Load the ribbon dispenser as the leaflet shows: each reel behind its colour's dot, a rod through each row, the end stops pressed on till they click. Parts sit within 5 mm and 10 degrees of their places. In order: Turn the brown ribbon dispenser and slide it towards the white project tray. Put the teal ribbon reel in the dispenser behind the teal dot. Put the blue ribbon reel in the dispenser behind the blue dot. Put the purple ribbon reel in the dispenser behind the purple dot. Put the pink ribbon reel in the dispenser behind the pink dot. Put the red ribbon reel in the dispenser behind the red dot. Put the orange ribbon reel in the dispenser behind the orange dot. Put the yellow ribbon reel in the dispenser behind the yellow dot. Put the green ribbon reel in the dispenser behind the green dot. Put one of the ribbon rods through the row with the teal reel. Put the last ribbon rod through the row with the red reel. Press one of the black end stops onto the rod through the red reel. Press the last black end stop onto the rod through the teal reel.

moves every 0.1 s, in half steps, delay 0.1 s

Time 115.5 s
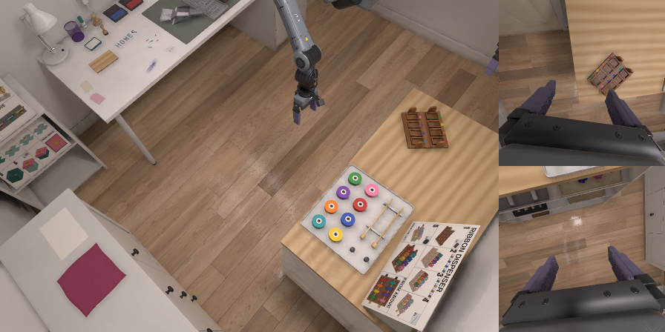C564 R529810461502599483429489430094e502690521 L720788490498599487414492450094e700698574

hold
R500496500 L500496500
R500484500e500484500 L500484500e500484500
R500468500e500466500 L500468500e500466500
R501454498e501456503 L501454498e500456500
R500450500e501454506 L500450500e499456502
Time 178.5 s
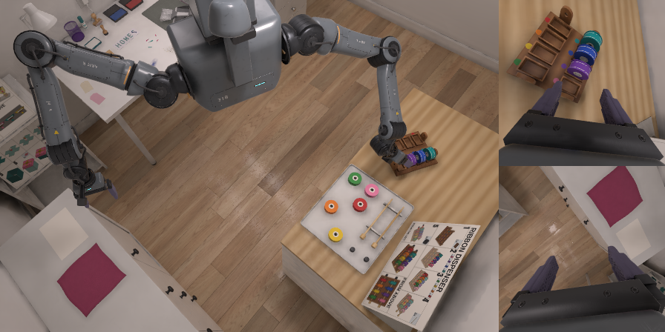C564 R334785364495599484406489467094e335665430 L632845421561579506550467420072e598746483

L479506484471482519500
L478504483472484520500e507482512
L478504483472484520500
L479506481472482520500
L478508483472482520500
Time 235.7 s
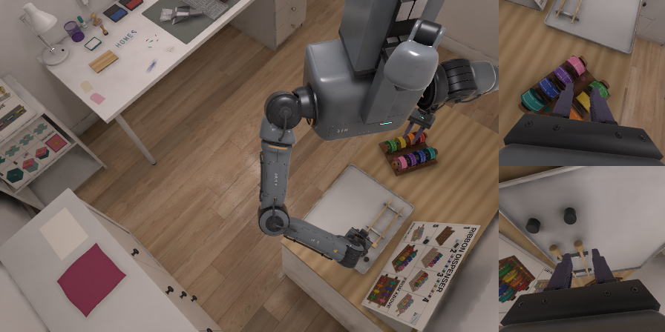C564 R580855341536586537427500569038e491764337 L642840442467581452418500557033e702734437

hold
hold
hold
hold
hold
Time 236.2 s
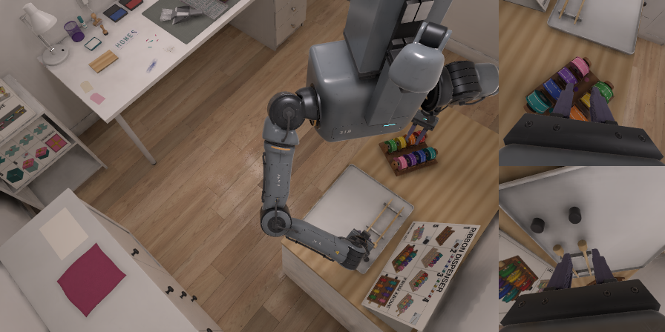C564 R581855340536586537428500569038e493764336 L644840440467581452418500557033e704734435

hold
R501506503
R501514506
R502528508500498500500
R503540509
R506542509500498500500
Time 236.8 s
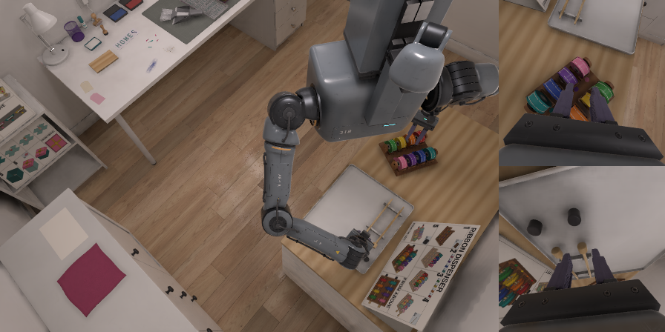C564 R581858341536586537427500569038e494765337 L644840440467581452418500557033e704734435

R505538508500500500462
R502524504
R500512500
hold
R500504500
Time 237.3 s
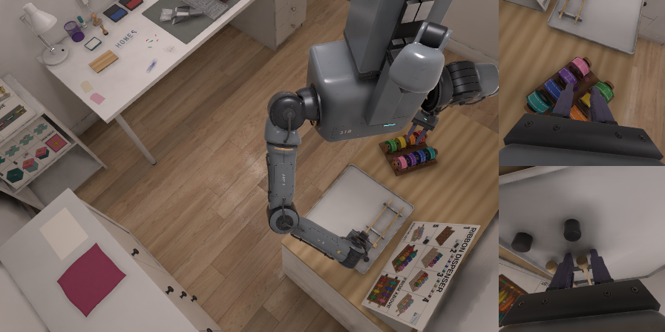C564 R582866343535586538427500568026e499768339 L644840440467581452418500557033e704734435

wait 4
R500500500
R501494503
R499478504
R497462508500502500500
R493454522500508500500
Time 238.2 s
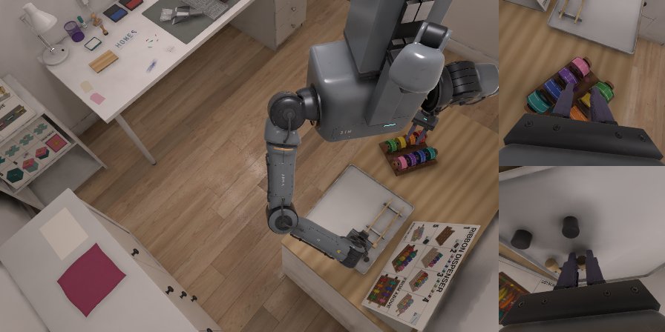C564 R582864343535586537427500569018e497768339 L644840440467581452418500557033e705734435

R487456542499512502500
R480470568499516502500
R476486587500520500500
R474498598500524500500
R472502601500526500500
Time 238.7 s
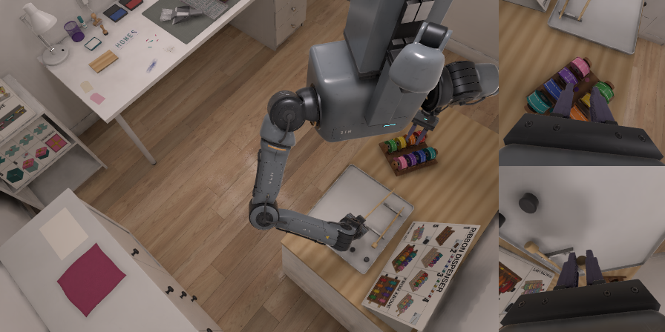C564 R578855357539586532437500577018e481769344 L644840440467581452418500557033e705734435

R471502603501526498500e438514562
R471502603501526498500
R472504601500524500500
R475506601501524498500
R483510589501522498500
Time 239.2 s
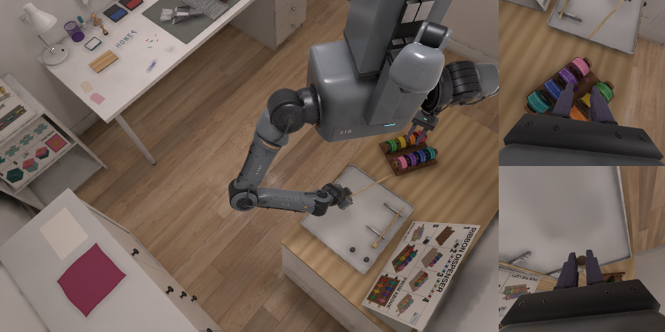C564 R570856386545586522457500591018e465774363 L644840440467581452418500557033e704734434

R490514577499518497500
R503518554499512497500
R511520534500508500500
R512512515
R507506504
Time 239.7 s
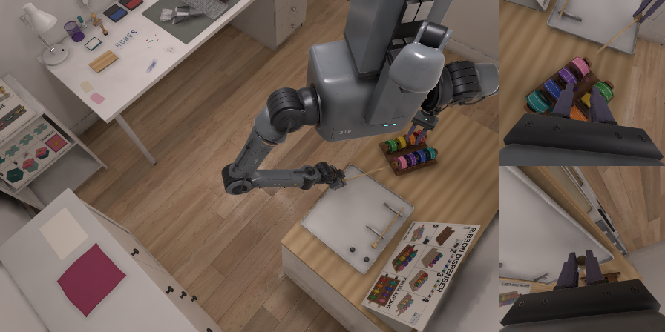C564 R568860404549586515472500596018e461777377 L644840440467581452418500557033e704734435

R502504501
hold
hold
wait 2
R508498503
R514498504498500499500
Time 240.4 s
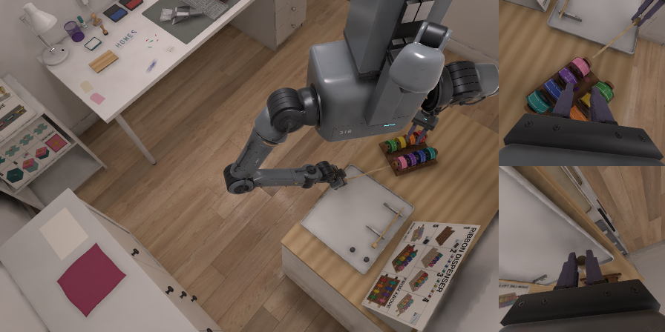C564 R569861405549586515472500596018e461778378 L644840440467581452418500557033e704734435

R523500505e519510496
R528500509
R527500506
R520500506
R509500504
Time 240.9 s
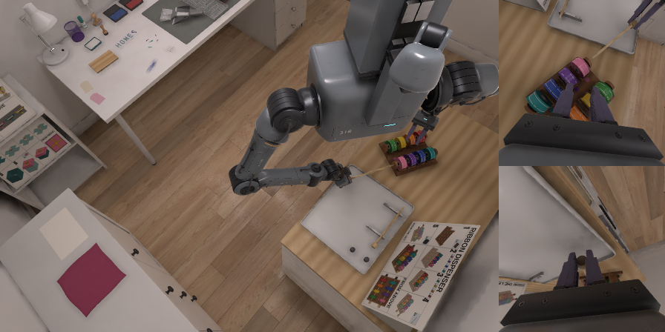C564 R575861406550586514472501596018e467780378 L644840440467581452418500557033e704734435

hold
hold
hold
R520500506
R543500511
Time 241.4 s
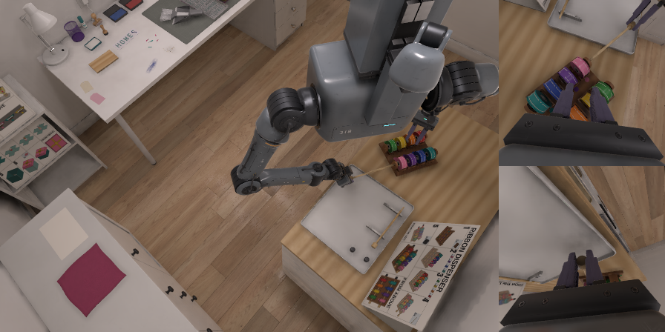C564 R577861407550586514472501596018e468781378 L644840440467581452418500557033e704734435

R566498519
R578498523
R585498524
R586498525e582524513
R586498525502500501500e585520513
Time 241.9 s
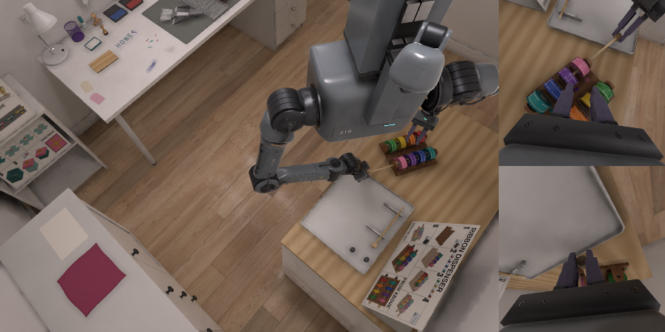C564 R597860413550586514472500596018e484788382 L644840440467581452418500557033e704734435

R581498522
R563498517499500502500
R544498512
R532500509499500502500
R526500508
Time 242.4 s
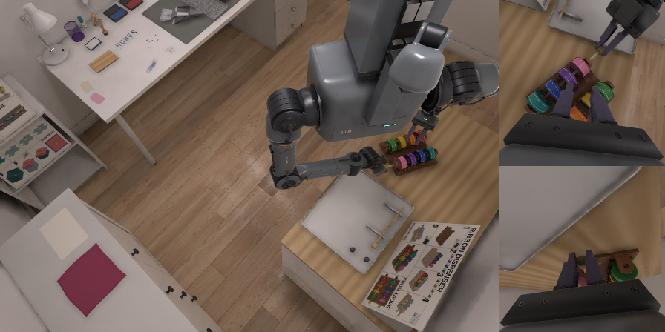C564 R615860418548586514472500596018e503791386 L644840440467581452418500557033e705734435

R516500505500500500500
R509500504501500498500
R508500503502500497500
R511500502
R514500504499500497500
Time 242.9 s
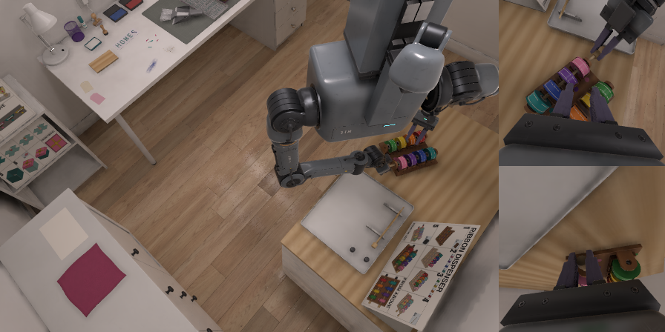C564 R619860419549586515472500596018e507792387 L644840440467581452418500557033e705734435

R518500505
R520500506
R520500506
R516502505
R512504503
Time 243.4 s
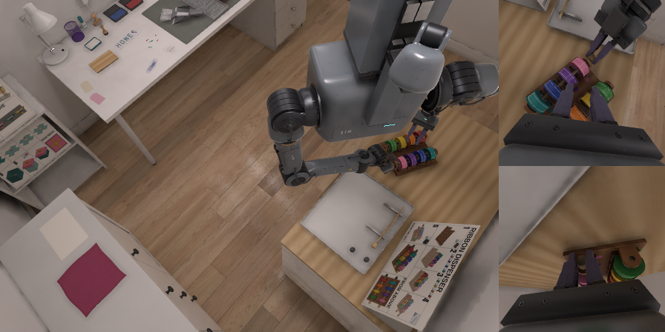C564 R624861421550585514472500596018e512792389 L644840440467581452418500557033e705734435

hold
R502502501
hold
hold
R502502501500500500520
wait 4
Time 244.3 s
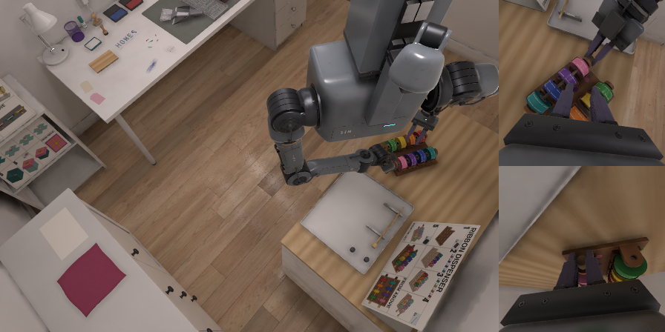C564 R625861421550585514472500596018e513791389 L644840440467581452418500557033e705734435

hold
hold
hold
R497498498
R492496497
R479486491500498500500
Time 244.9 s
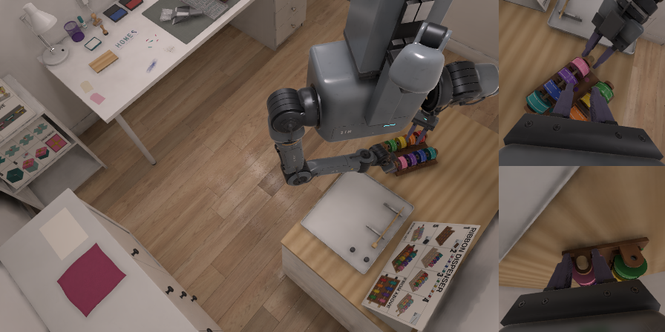C564 R625861421550585514472500596038e513791389 L644840440467581452418500557033e705734435

R459472483500496500500
R446468465500492500500
R446474443498488499500
R454480420497486498500e454490458
R463488404497482498500
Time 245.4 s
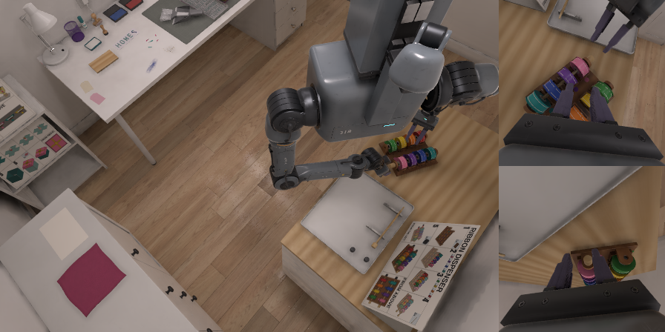C564 R614854413550585517466501594038e501791384 L644840440467581452418500557033e705734435

R470494397497480498500
R472496396498482499500
R472496396500482500500
R472496393500480500500
R474496394499480502500
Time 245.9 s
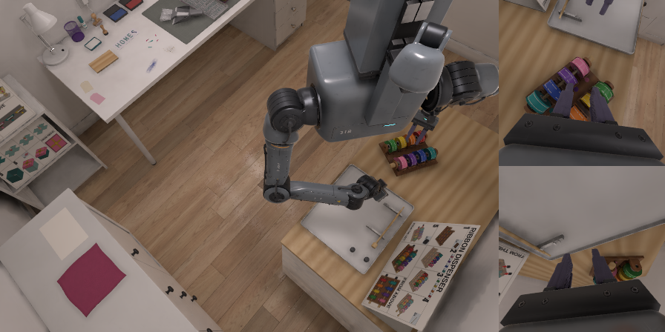C564 R605852385548585523451504587038e495787370 L644840440467581452418500557033e705734435

R472496396501482503500
R472496396502482504500
R470496397502480504500
R471498398502482504500
R472506400502484504500
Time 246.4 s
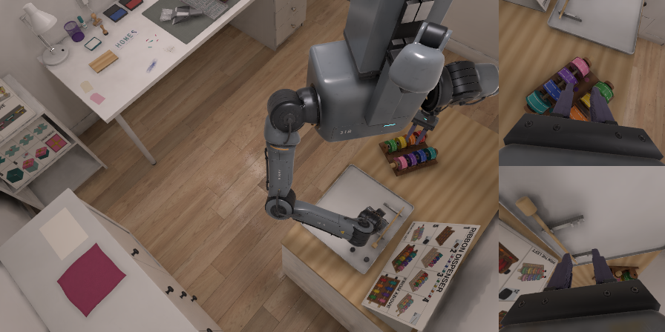C564 R597851356541585532435502576038e498779352 L644840440467581452418500557033e704734435

R475514407502488501500
R479522419502492501500
R484522444
R494514470499498502500
R498508489
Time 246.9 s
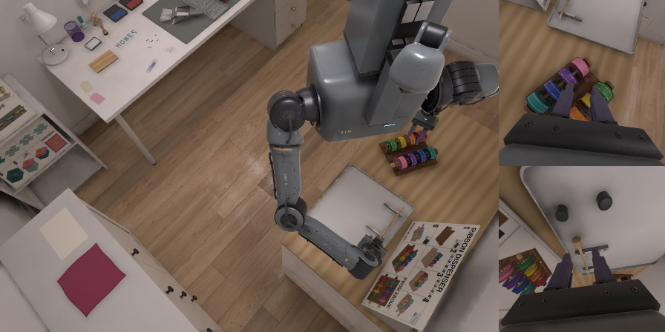C564 R591855333536585537428500570038e506770341 L644840440467581452418500557033e704734435

hold
R498500499
hold
hold
hold
R502506501
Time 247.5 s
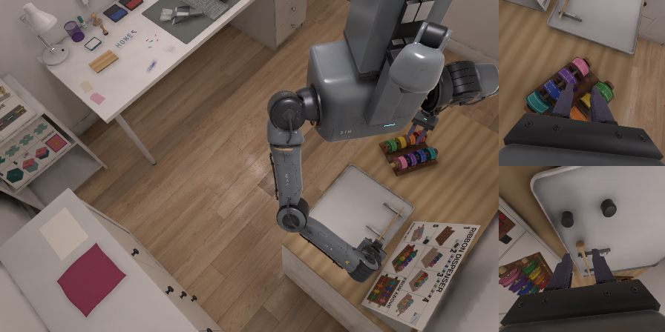C564 R590856331535586537428500569038e507770340 L644840440467581452418500557033e704734435

R503514502500498500500
R504528505
R507538507
R507540507
R507536504499498497462
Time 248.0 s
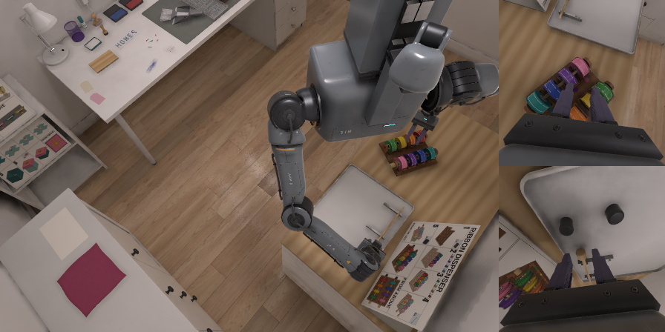C564 R592863333535586538427500568038e511770341 L644840440467581452418500557033e705734435

R502524501
R501512503500500500500
hold
hold
hold
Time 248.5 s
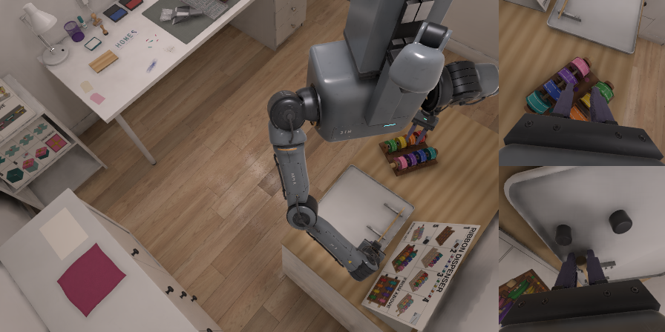C564 R593866333536585538427500568019e515771342 L644840440467581452418500557033e704734435

hold
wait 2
R496498502
R496488502
R496464507500502500500
R496444514500504500500
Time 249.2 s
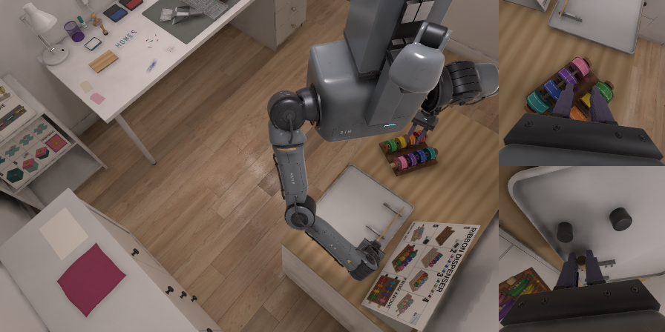C564 R592864333536586538427500568018e514771342 L644840440467581452418500557033e705734435

R486450539500508500500
R476466566500512500500
R468486589502514501500
R465498597502516501500
R465502601500516500500
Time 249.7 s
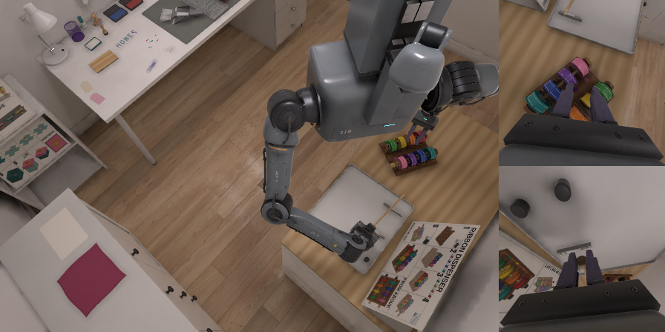C564 R586855349538586533434500575018e495776349 L644840440467581452418500557033e705734434

R464502603500516500500
R464502603500516500500
R465502601500516500500e431504565
R463502600500516500500
R463502600501516498500
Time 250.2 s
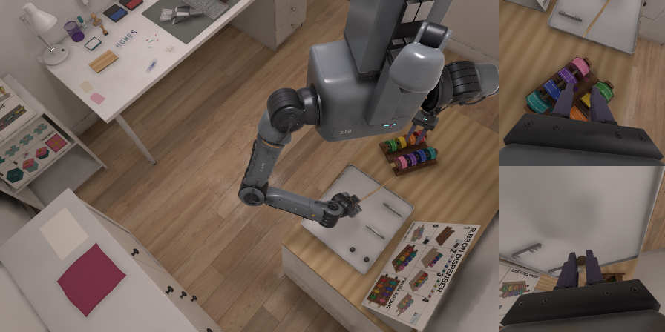C564 R576855377543586526447500585018e475781367 L644840440467581452418500557033e705734434

R462502602501516498500
R462502602500516500500
R463502600498516499500
R465502601499518497500
R466504600501516498500
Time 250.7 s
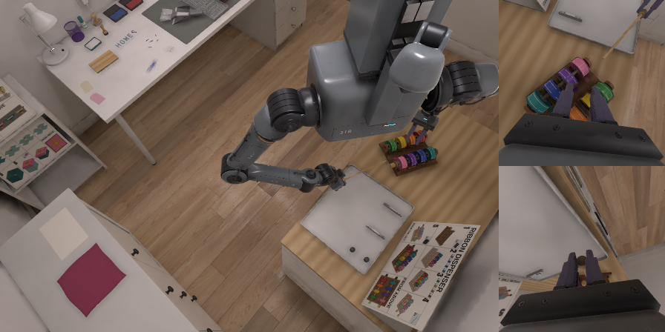C564 R566856406547586520461500592018e458777388 L644840440467581452418500557033e704734434

R473506592501514498500
R491514573499512497500
R507522552498508499500
R513520528
R511512509500502500500
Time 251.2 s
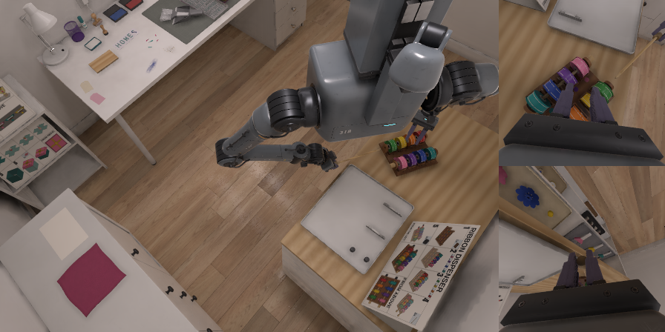C564 R562859426550585515471500596018e453775403 L644840440467581452418500557033e704734435

R504506501
hold
hold
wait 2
R506500502
R515500503
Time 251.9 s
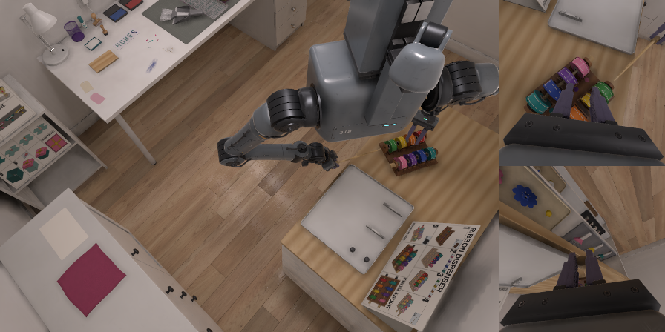C564 R563861427550585515471500596018e455776404 L644840440467581452418500557033e704734435

R524500506e518514498
R528500509
R524500506
R520498506
hold
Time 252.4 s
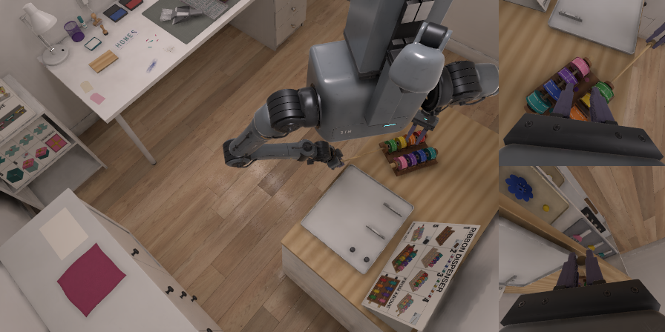C564 R570861428550585515471500596018e459779404 L644840440467581452418500557033e705734435

R503500502
hold
hold
R518500505
R539500509
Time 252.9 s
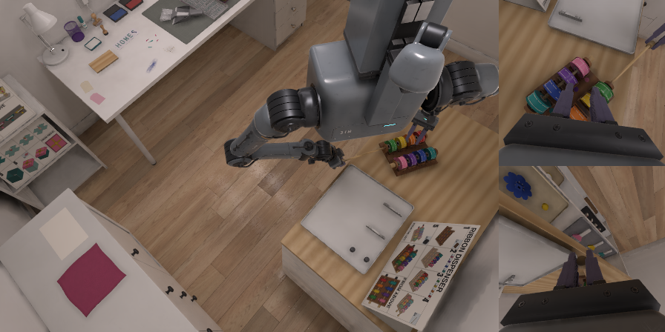C564 R571861429550585515471500596018e461780405 L644840440467581452418500557033e704734435

R565498518
R578498523
R586498525499502502500
R586498525
R583498526
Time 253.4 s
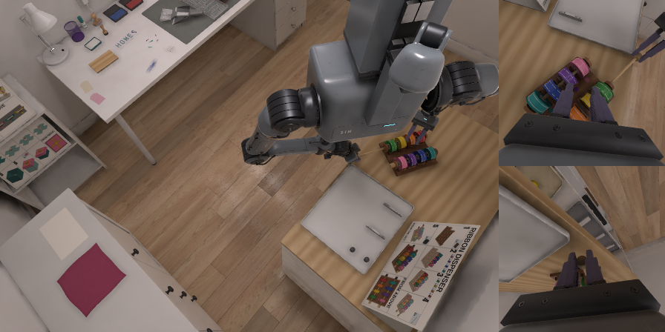C564 R591860435550586514472500596018e476787410 L644840440467581452418500557033e704734435

R580498524502500501500
R565498518501500503500
R547500512
R532500509
R526498508500500500500
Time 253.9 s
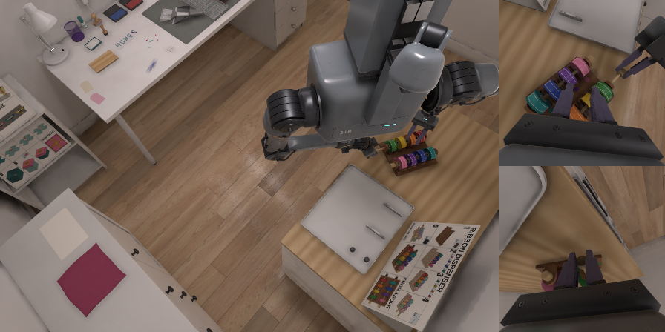C564 R609860440548586514472500596018e495790415 L644840440467581452418500557033e704734435

R518500505
R509500504501500498500
R508500503
R509500504499500497500
R514500504
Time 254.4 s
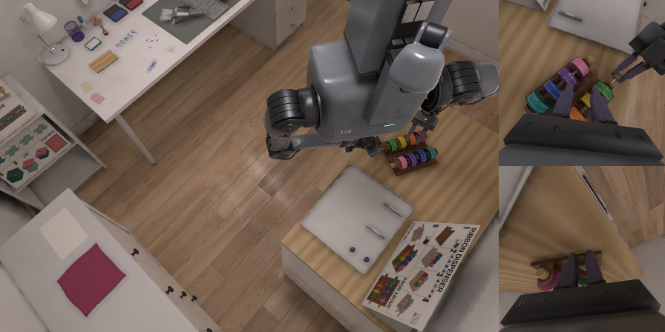C564 R613860441549586514472500596018e500790416 L644840440467581452418500557033e704734435

R517500504501500498500
R520500506
R522500507
R518500505
R512502503
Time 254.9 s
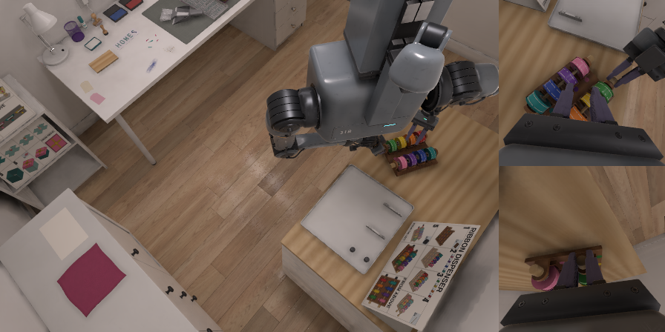C564 R618861443550585515472500596018e504790417 L644840440467581452418500557033e704734435

hold
hold
hold
L501500496
L500500488
L498500470
